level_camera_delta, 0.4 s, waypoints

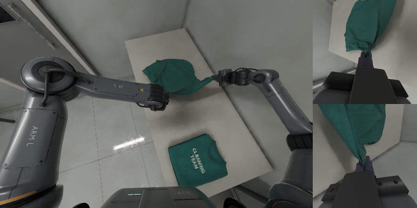R 398 605 433, -18 79 58, -24 -61 76, 7. L 45 591 310, 19 74 65, 24 61 -76, 3. Base. Camera 864, 0 93 36, 100 0 0

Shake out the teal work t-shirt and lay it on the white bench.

R512552463504499502498 L512553464496498502498 B500500500
